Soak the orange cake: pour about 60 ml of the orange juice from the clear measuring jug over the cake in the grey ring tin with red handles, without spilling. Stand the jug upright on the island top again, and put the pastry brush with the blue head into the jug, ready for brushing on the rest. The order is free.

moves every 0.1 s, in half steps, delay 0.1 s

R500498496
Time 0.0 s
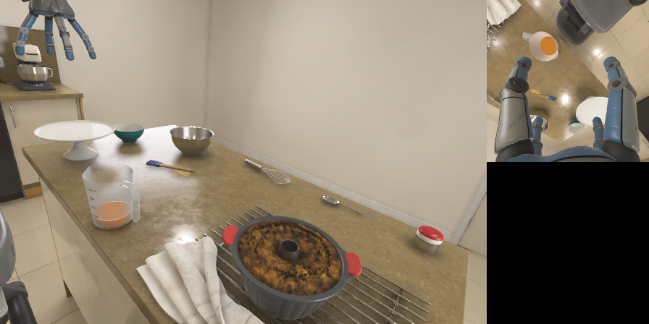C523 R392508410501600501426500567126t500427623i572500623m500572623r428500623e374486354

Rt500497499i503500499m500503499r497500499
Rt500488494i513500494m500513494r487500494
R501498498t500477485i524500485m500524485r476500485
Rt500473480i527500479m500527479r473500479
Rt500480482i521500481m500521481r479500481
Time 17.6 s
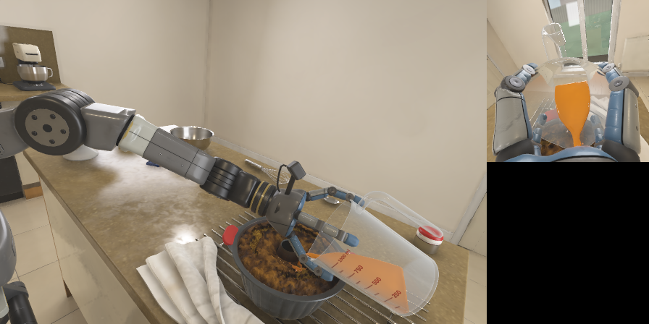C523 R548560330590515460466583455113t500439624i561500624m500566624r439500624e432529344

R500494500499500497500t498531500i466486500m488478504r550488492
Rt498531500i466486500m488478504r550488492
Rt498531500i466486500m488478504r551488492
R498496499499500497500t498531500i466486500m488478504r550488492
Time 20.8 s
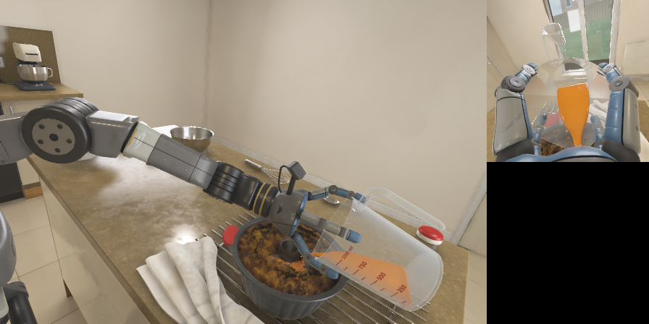C523 R550560331591510460470584454114t500438624i561500624m500566624r439500624e433532344

R505496496505500512500t498531500i466486500m487478504r550487492
R505494496505500512500t498531501i466486500m487478504r551488492
R505492496506500510500t498531500i466486500m487478503r551488492
R504492497504500509500t498531500i466486500m487478504r550487492
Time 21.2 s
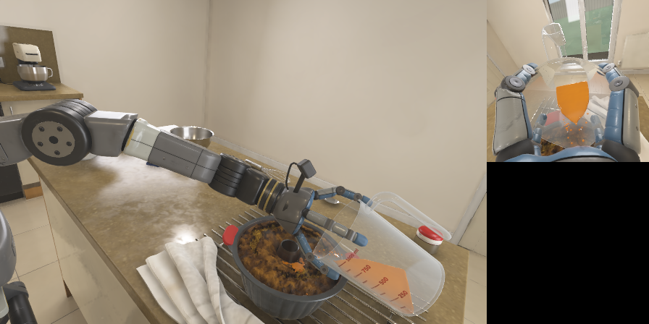C523 R551560330589520460462582457114t500439624i561500624m500566624r439500624e434533344

R503492499503498506500t498531500i466486500m487478504r550487492
R500492500t498531500i466486500m487478504r550487492
Rt498531500i466486500m487478503r550487492
Rt498531500i466486500m487478503r550487492
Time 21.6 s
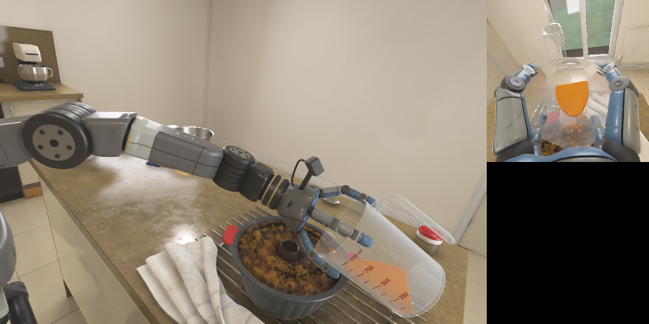C523 R552559330589525461459581459113t500439624i561500624m500566624r439500624e434534343

Rt498531500i466486500m487478504r550487492
Rt498531500i466486500m487478504r550487492
Rt498531500i466486500m487478504r550487492
Rt498531500i466486500m487478504r550487492
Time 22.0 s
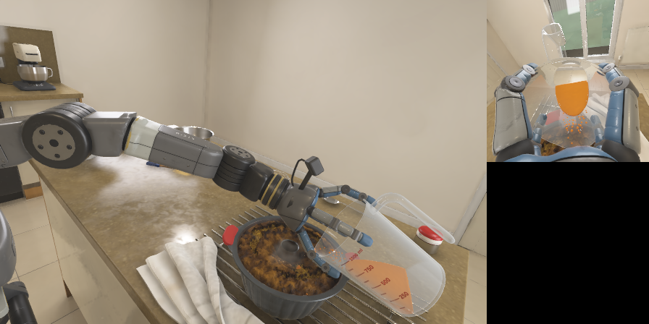C523 R552559330589525461459581459113t500439624i561500624m500566624r439500624e434534343

Rt498531500i466486500m487478504r550487492
Rt498531500i466486500m487478504r550487492
Rt498531500i466486500m487478504r550487492
Rt498531500i466486500m487478504r550487492
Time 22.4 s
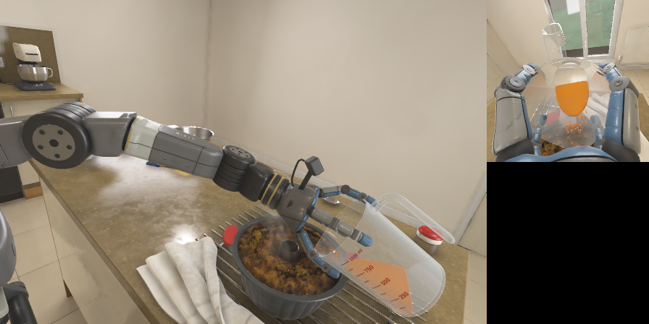C523 R552559330589525461459581459113t500439624i561500624m500566624r439500624e434534343

Rt498531500i466486500m487478504r550487492
Rt498531500i466486500m487478504r550487492
Rt498531500i466486500m487478503r550487492
Rt498531500i466486500m487478503r550487492
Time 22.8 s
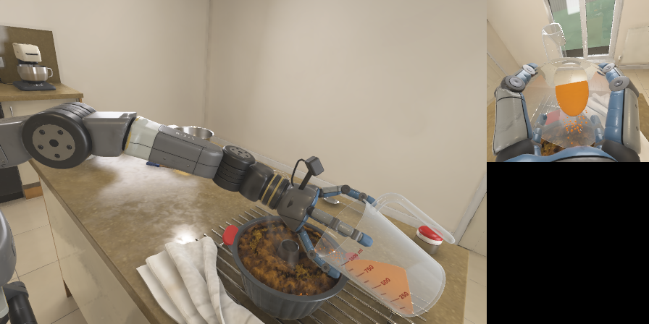C523 R552559330589525461459581459113t500439624i561500624m500566624r439500624e434534343

Rt498531500i466486500m487478504r550487492
Rt498531500i466486500m487478504r550487492
Rt498531500i466486500m487478504r550487492
Rt498531500i466486500m487478504r550487492
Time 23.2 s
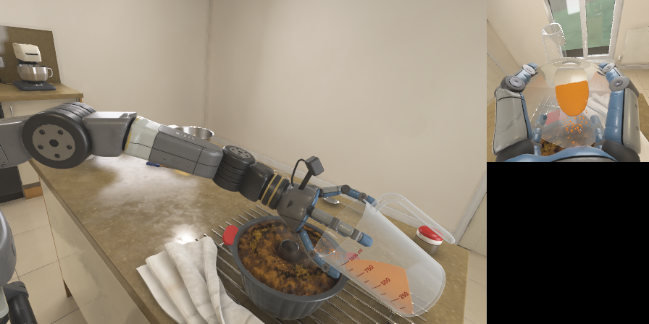C523 R552559330589525461459581459113t500439624i561500624m500566624r439500624e434534343

Rt498531500i466486500m487478504r550487492
Rt498531500i466486500m487478504r550487492
Rt498531500i466486500m487478504r550487492
Rt498531500i466486500m487478503r550487492
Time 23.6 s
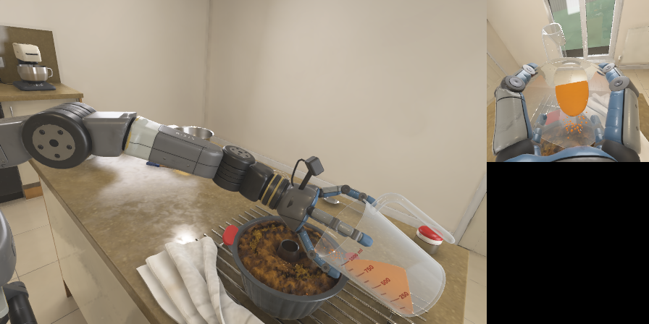C523 R552559330589525461459581459113t500439624i561500624m500566624r439500624e434534343

Rt498531500i466486500m487478503r550487492
R493490501501500503500t498531500i466486500m487478504r550487492
R486484506502502505500t498531500i466486500m487478504r550487492
R471474512502502508500t498531500i466486500m487478504r550487492
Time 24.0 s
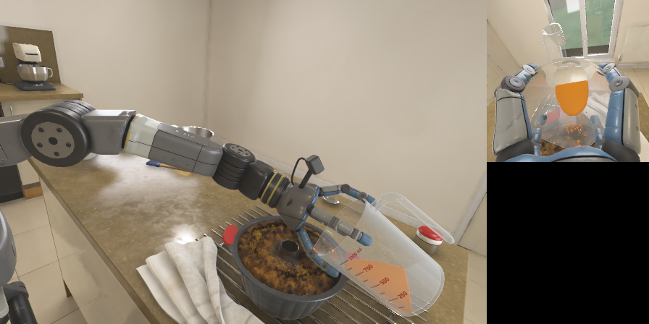C523 R551559330588526461458581459113t500439624i561500624m500565624r439500624e434533343

R457466520507500513500t498531500i466486500m487478504r550487492
R440458527510500519500t498531500i466486500m487478504r550487492
R427458536510500523500t498531500i466486500m487478504r550487492
R415460541511502526500t498531500i466486500m487477503r550487492
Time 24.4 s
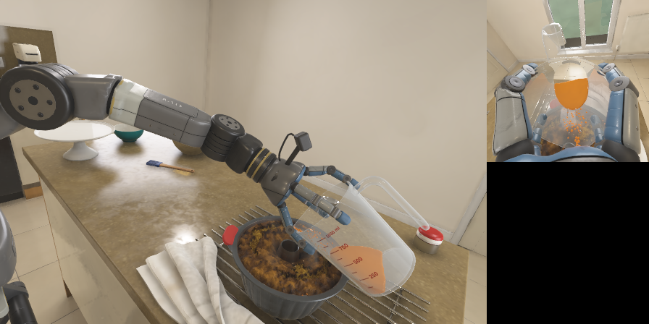C523 R541552335584539462448578464113t500439624i561500624m500566624r439500624e428520345

R409466544512502529500t498531500i466486500m487477503r550487492
R406472545514502530500t498531500i466486500m487478504r550487492
R405478547515502528500t498531500i466486500m487478504r550487492
R405482547513500527500t498531500i466486500m487478504r550487492
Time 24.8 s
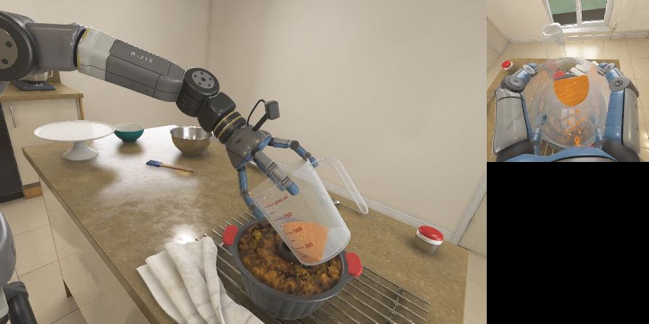C523 R522547345573559466432568471113t500439624i561500624m500565624r439500624e416504347

R403488546511500526500t498531500i466486500m487478504r550487492
R403496546512502524500t498531500i466486500m487478503r550487492
R406504545512502524500t498531500i466486500m487478503r550487492
R408514546510502523500t498531500i466486500m487478504r550487492
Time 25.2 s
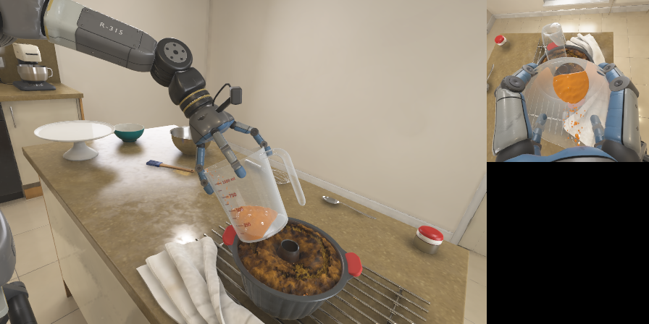C523 R501546355561574472421557477113t500439624i561500624m500565624r439500624e405495348

R408522546511502522500t498531500i466486500m487478504r550487492
R409528544511502522500t498531500i466486500m487478504r550487492
R410532543509502521500t498531500i466486500m487478504r550487492
R410536543510502519500t498531500i466486500m487478504r550487492
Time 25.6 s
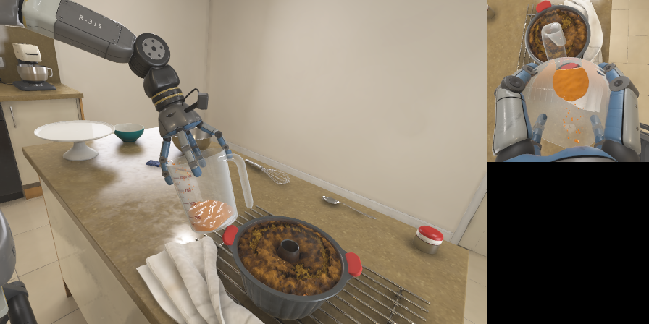C523 R482552365548585477412545482113t500439624i562500624m500566624r439500624e396490348

R410536543509502518500t498531500i466486500m487478504r551487492
R409534544509502518500t498531500i466486500m487478504r551487492
R410534545509502518500t498531500i466486500m487478503r550487492
R410532545509502516500t498531500i466486500m487478503r549487492
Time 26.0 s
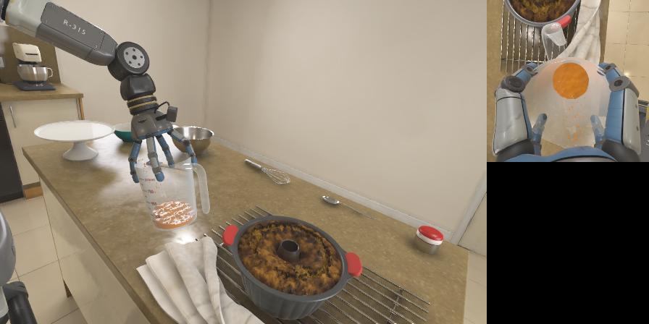C523 R462560375536592482407534486113t500439624i562500624m500566624r439500624e389487348

R409532544508502515500t498531500i466486500m487478503r549487492
R409530544508502515500t498531500i466486500m487478503r550487492
R409530544508502515500t498531500i466486500m487478504r550487492
R410528545507502513500t498531500i466486500m487478504r550487492
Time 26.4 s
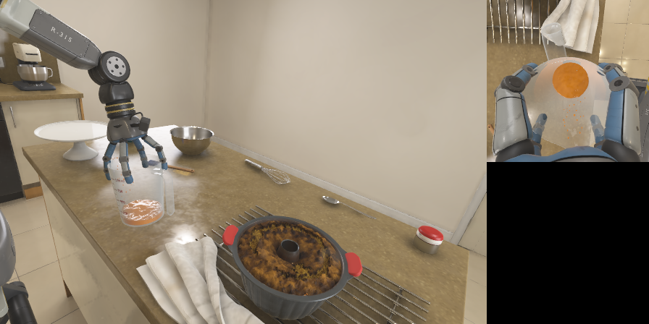C523 R443568385526596487404524489113t500439624i562500624m500565624r439500624e384486349

R415530545506500510500t498531500i466486500m487478503r549487492
R425532544504500509500t498531500i466486500m487478503r549487492
R437534537502502508500t498531500i466486500m487478503r550487492
R456534529503502506500t498531500i466486500m487478503r550487492
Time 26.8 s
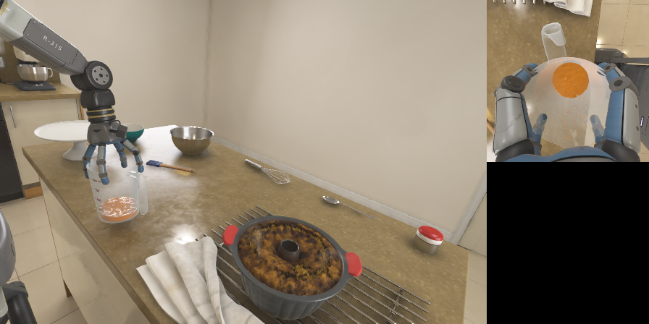C523 R425575394519598490402518490113t500439624i562500624m500565624r439500624e380486351

R472532524t498531500i466486500m487478504r550487492
R485528515t498531500i466486500m487478504r549487492
R496524507t498531500i466486500m487478503r549487492
R502516501t498531500i466486500m487478503r550487492
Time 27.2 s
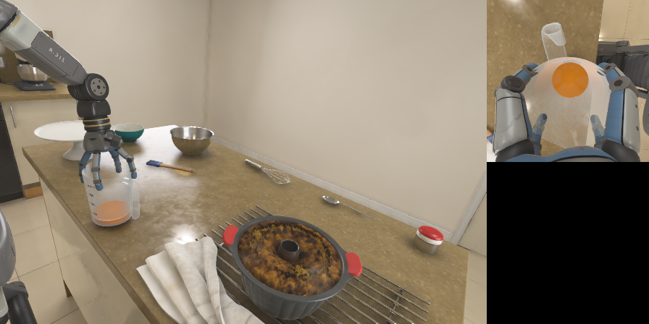C523 R420582399517598491402516491113t500439624i562500624m500565624r439500624e381487356

R503508499t498531500i466486500m487478503r550487492
R501502498t498531500i466486500m487478504r551487492
R501504498t498531500i466486500m487478504r550487492
R501504498499500502500t498531500i466486500m487478504r550487492
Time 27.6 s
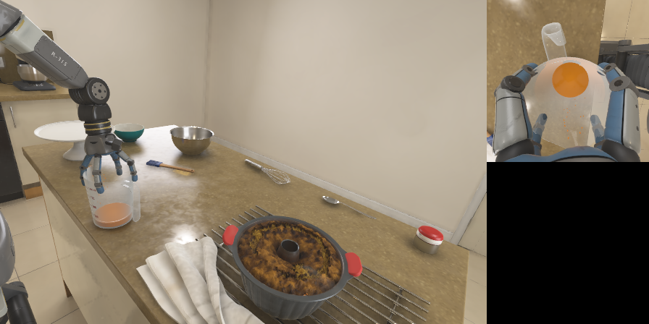C523 R420584399517598492402516491113t500439624i562500623m500565624r439500624e382488358

Rt498531501i466486501m487478504r550487492
Rt498531501i466486501m487478504r550487492
Rt498531501i466486501m487478504r550487492
Rt498531500i466486500m487478503r550487491
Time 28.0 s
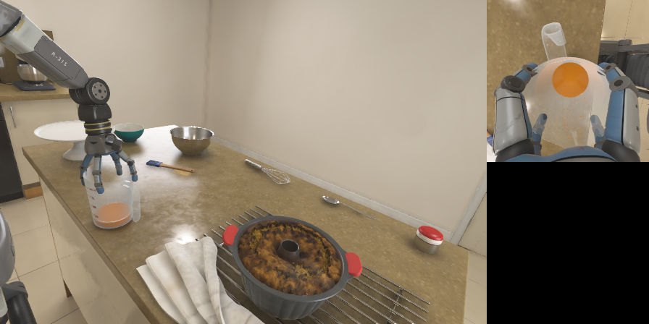C523 R420584399517598492402516491114t500439624i562500623m500565624r439500624e382488358

Rt498531500i466486500m487478503r550487491
Rt498531500i466486500m487478503r549487492
Rt498531501i466486501m487478504r549487493
R501498498500500500500t498530501i466486501m487478504r549487493
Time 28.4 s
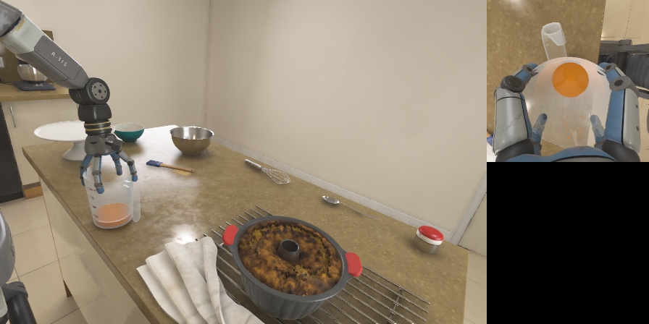C523 R420584399517598492402516491113t500439624i562500623m500565624r439500624e382488358

Rt498531500i466486500m487478503r549487492
Rt498531500i466486500m487478503r549487492
R501498498t498531500i466486500m487478503r549487492
R499496497t498531500i466486500m488478503r549487492
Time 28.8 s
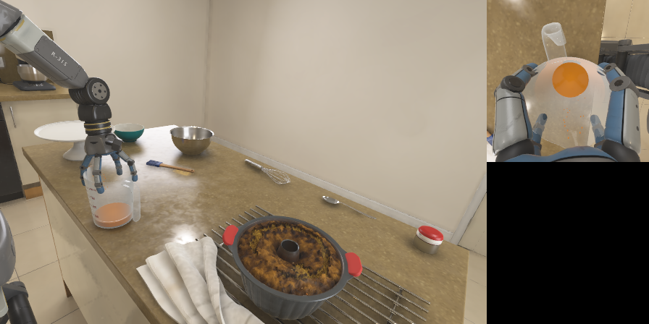C523 R420584400517598492402516491113t500439624i562500623m500565624r439500624e382488357

Rt498531500i466486500m488478503r549487492
Rt498531500i466486500m488478503r549487492
Rt498531500i466486500m488478503r549487492
Rt498531500i466486500m488478503r549487492
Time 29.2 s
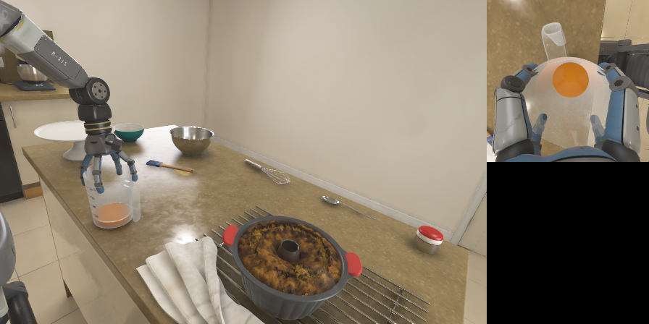C523 R420584400517598492402516491113t500439624i562500623m500565624r439500624e382488357

R501498498t499517502i480493502m495488503r529493500
Rt500502501i498499501m499499501r503499501
Rt500498500i502500500m500502500r498500500
Rt500497500i503500500m500504500r497500500
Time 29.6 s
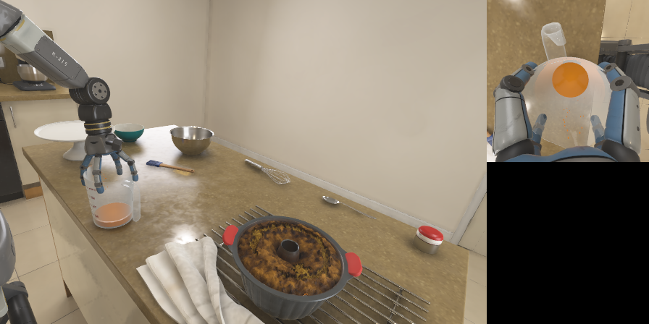C523 R420584400517598492402516491117t500436623i564500623m500567623r438500624e382488357

Rt500493500i508500500m500508498r490500500
Rt500492500i511500499m500511497r487500498
Rt500491498i511500498m500510496
Rt500496499i504500499m500507497r497500499
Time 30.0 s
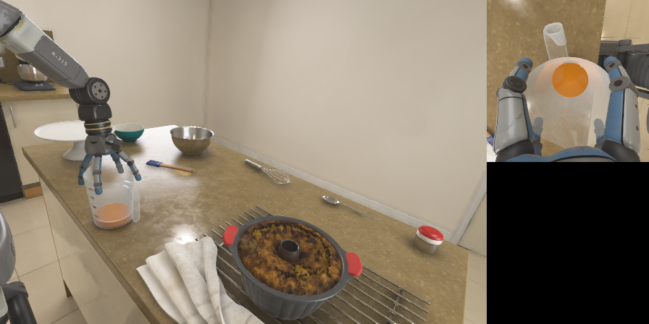C523 R420584400517598492402516491126t500427623i574500622m500578621r426500623e382488357

Ri499500500m500501499
Rm500495502
hold
hold
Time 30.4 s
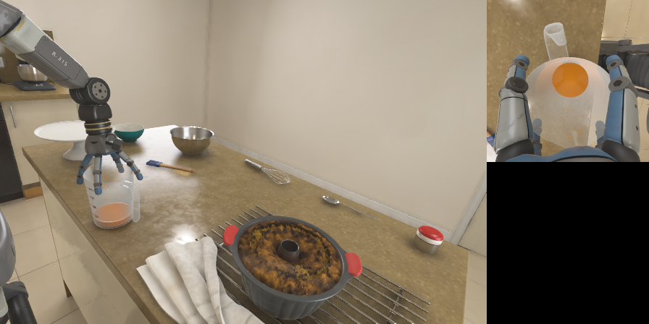C523 R420584400517598492402516491126t500425622i575500622m500578620r424500622e382488357

Rm500498501
hold
hold
hold
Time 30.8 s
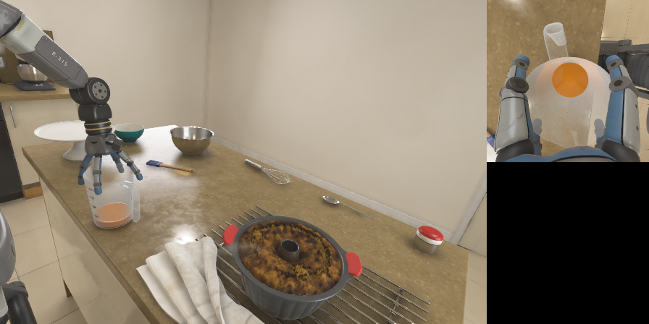C523 R420584400517598492402516491126t500425622i575500622m500576621r424500622e382488357

hold
R500494496
R500482496499500502500
R497464494
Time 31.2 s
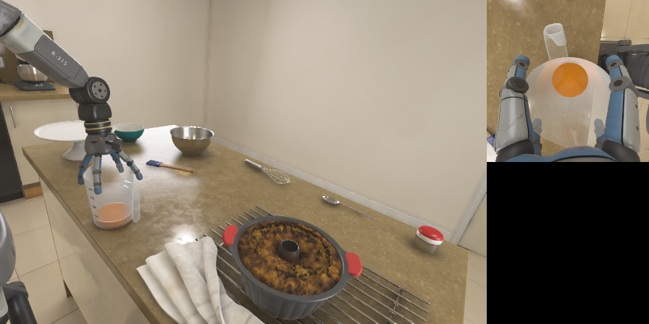C523 R420583399516598492402516491126t500425622i575500622m500576621r424500622e382488357

R494452490
R492446489
R492450489
R492462489
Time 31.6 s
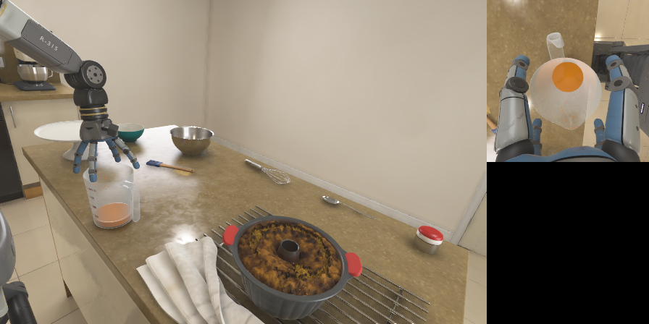C523 R419573398516598492402515491126t500425622i575500622m500576622r425500622e379486352

R496476491
hold
hold
R501498498
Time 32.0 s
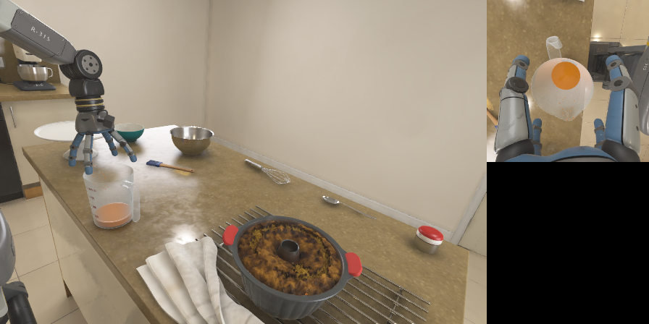C523 R418569397516598491402515491126t500425622i575500622m500576622r425500622e377485349

hold
hold
hold
R502500496
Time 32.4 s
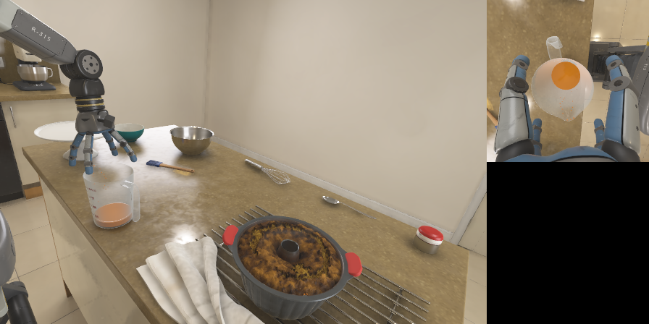C523 R418569397516598491402515491126t500425622i575500622m500576622r425500622e377485349

hold
hold
hold
hold
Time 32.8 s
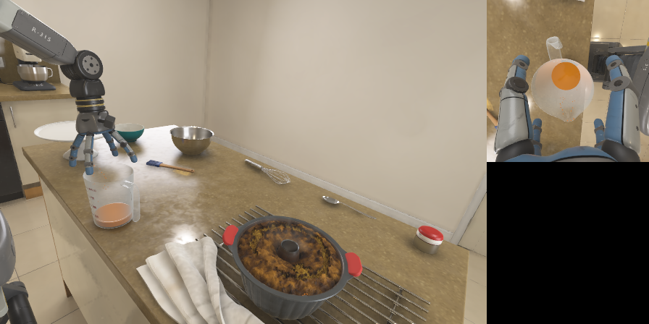C523 R418570397516598491402515491126t500425622i575500622m500576622r425500622e377485349

hold
hold
hold
hold
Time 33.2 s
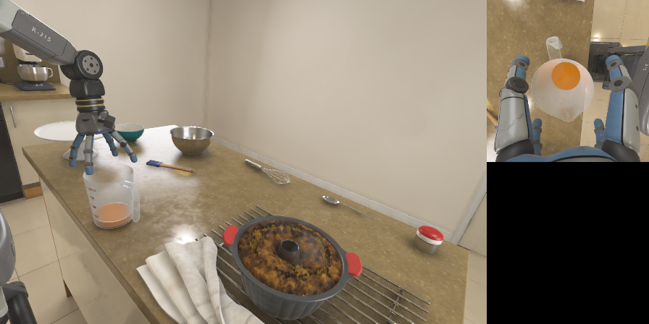C523 R418570397516598491402515491126t500425622i575500622m500576622r425500622e377485349

hold
hold
hold
hold
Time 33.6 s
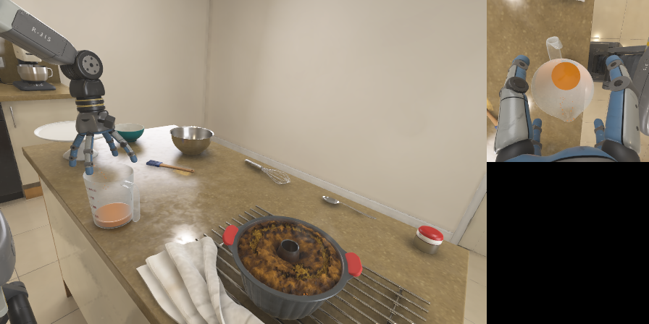C523 R418570397516598491402515491126t500425622i575500622m500576622r425500622e377485349

hold
hold
hold
hold
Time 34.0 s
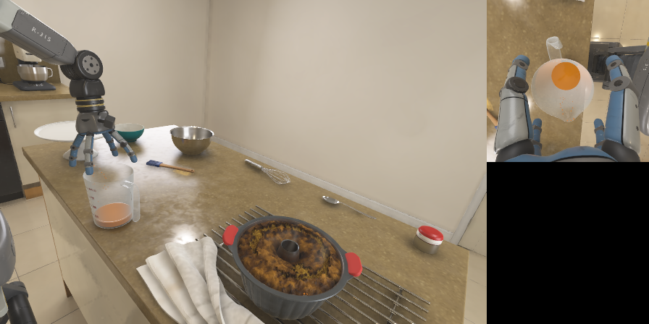C523 R418570397516598491402515491126t500425622i575500622m500576622r425500622e377485349

hold
hold
hold
hold
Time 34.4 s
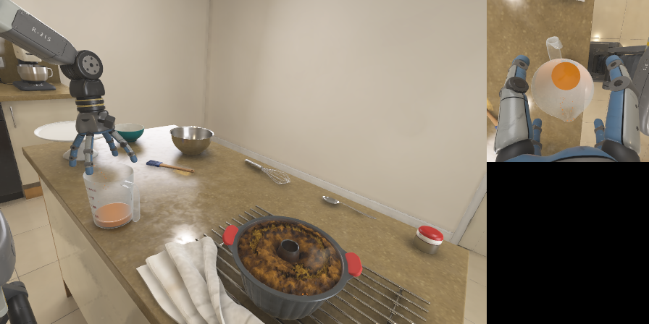C523 R418570397516598491402515491126t500425622i575500622m500576622r425500622e377485349

hold
hold
hold
hold
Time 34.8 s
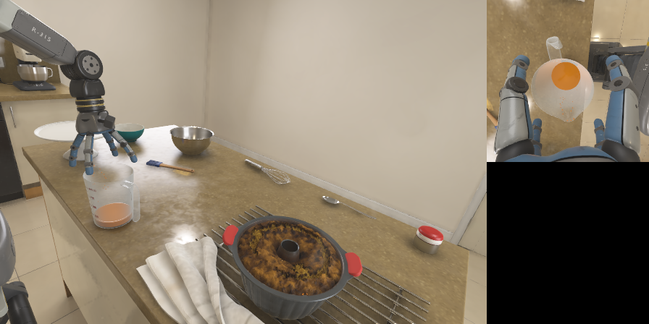C523 R418570397516598491402515491126t500425622i575500622m500576622r425500622e377485349

hold
hold
hold
hold
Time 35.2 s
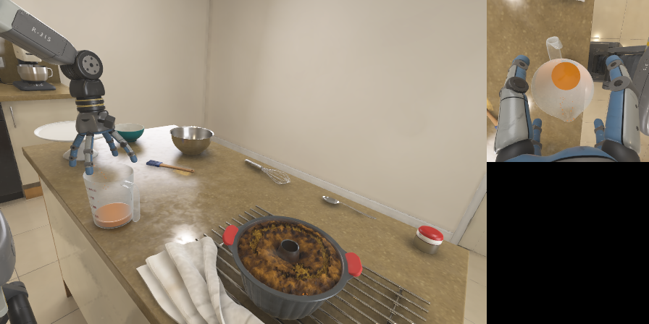C523 R418570397516598491402515491126t500425622i575500622m500576622r425500622e377485349

hold
hold
hold
hold
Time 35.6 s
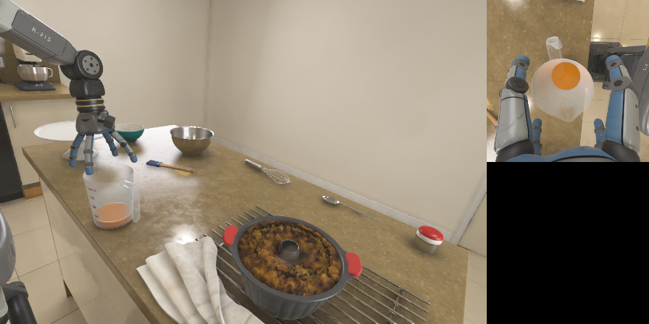C523 R418570397516598491402515491126t500425622i575500622m500576622r425500622e377485349

hold
hold
hold
hold
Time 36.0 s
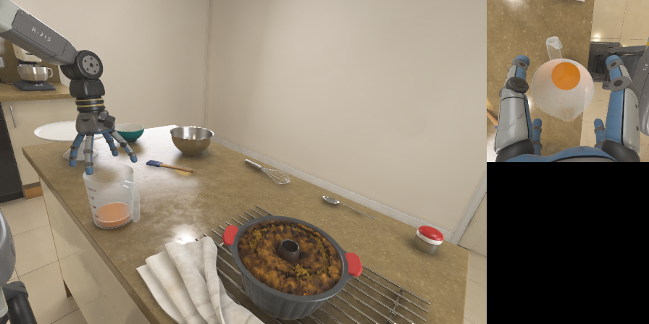C523 R418570397516598491402515491126t500425622i575500622m500576622r425500622e377485349

hold
hold
hold
hold
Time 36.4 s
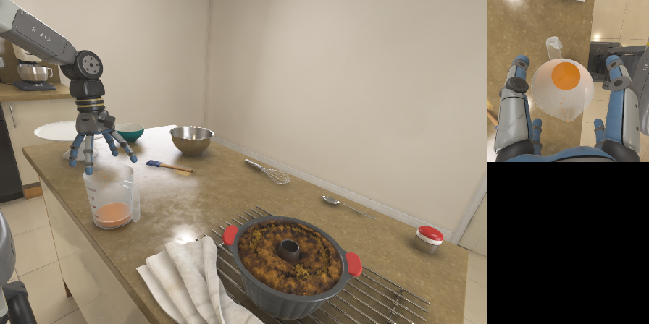C523 R418570397516598491402515491126t500425622i575500622m500576622r425500622e377485349

hold
hold
hold
hold
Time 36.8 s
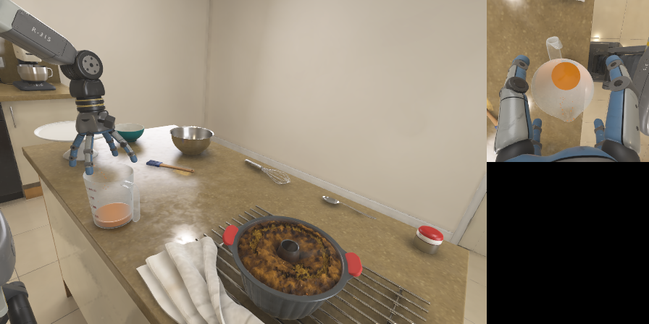C523 R418570397516598491402515491126t500425622i575500622m500576622r425500622e377485349

hold
hold
hold
hold
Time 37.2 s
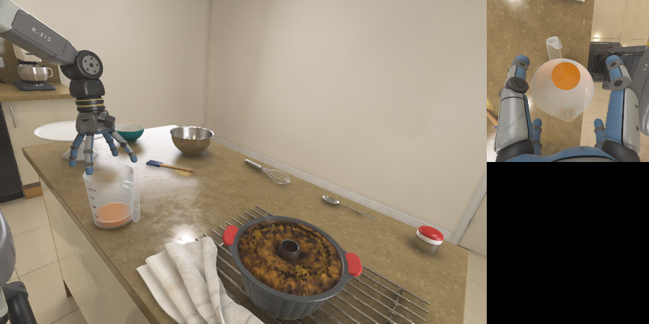C523 R418570397516598491402515491126t500425622i575500622m500576622r425500622e377485349

hold
hold
hold
hold
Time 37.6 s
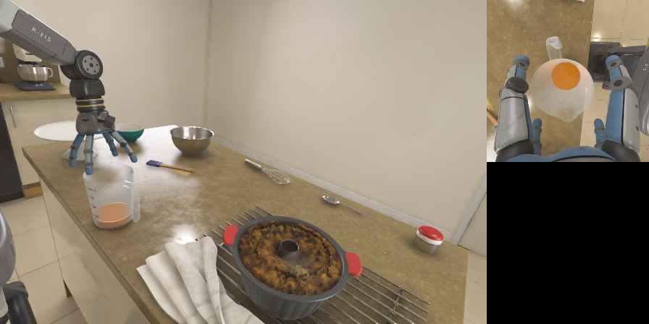C523 R418570397516598491402515491126t500425622i575500622m500576622r425500622e377485349

hold
hold
hold
hold
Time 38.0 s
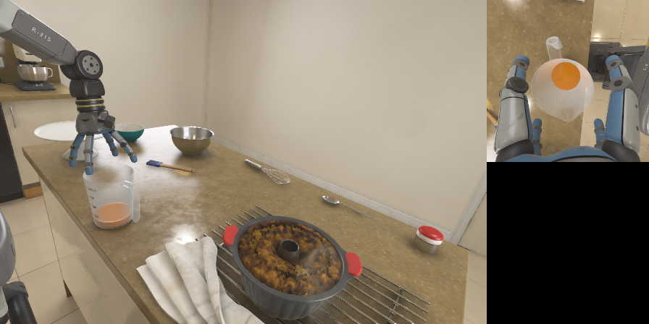C523 R418570397516598491402515491126t500425622i575500622m500576622r425500622e377485349

hold
hold
hold
hold
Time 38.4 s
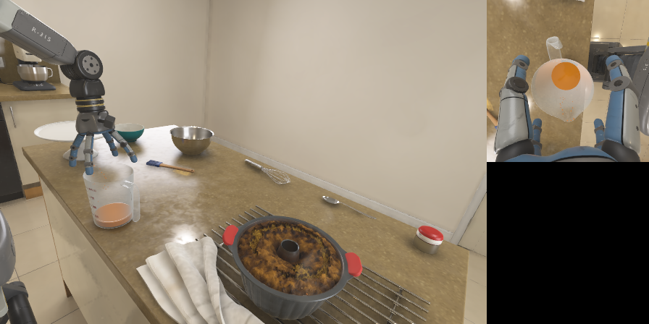C523 R418570397516598491402515491126t500425622i575500622m500576622r425500622e377485349

hold
hold
hold
hold
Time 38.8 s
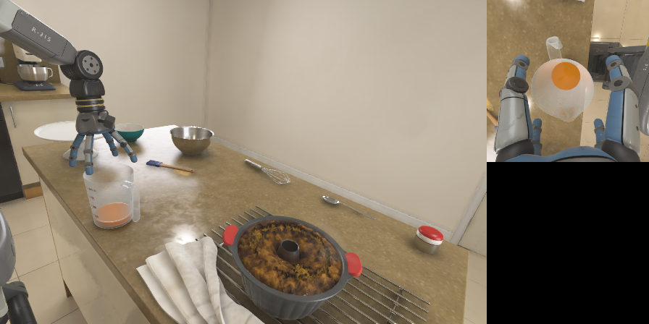C523 R418570397516598491402515491126t500425622i575500622m500576622r425500622e377485349

hold
hold
hold
hold
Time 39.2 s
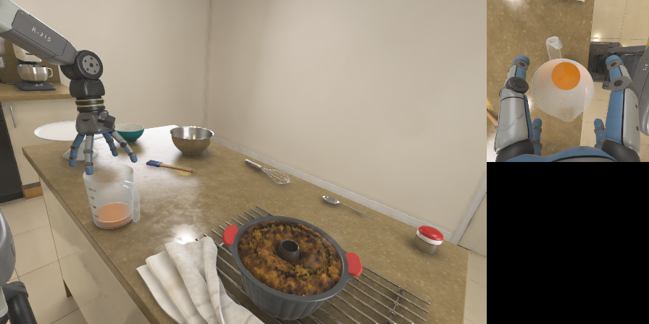C523 R418570397516598491402515491126t500425622i575500622m500576622r425500622e377485349

hold
hold
hold
hold
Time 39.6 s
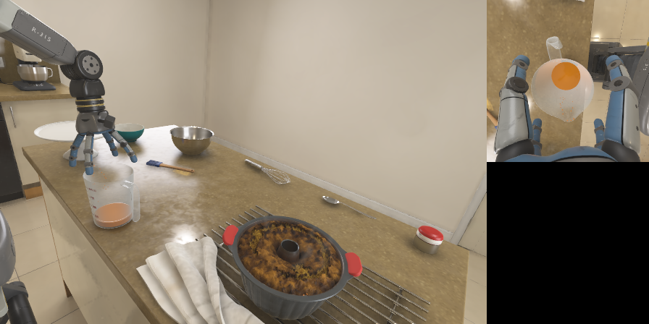C523 R418570397516598491402515491126t500425622i575500622m500576622r425500622e377485349

hold
hold
hold
hold
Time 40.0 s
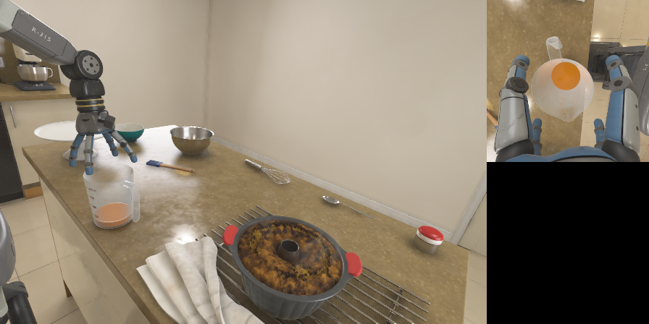C523 R418570397516598491402515491126t500425622i575500622m500576622r425500622e377485349

hold
hold
hold
hold
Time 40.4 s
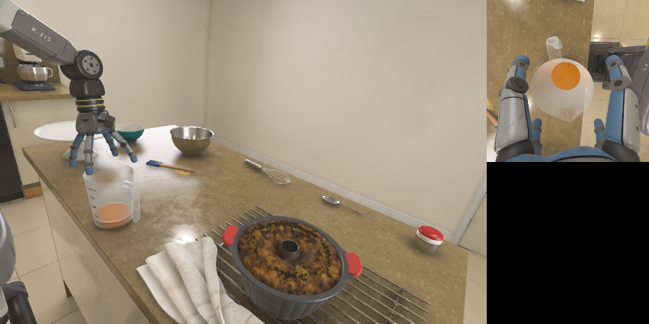C523 R418570397516598491402515491126t500425622i575500622m500576622r425500622e377485349

hold
hold
hold
hold
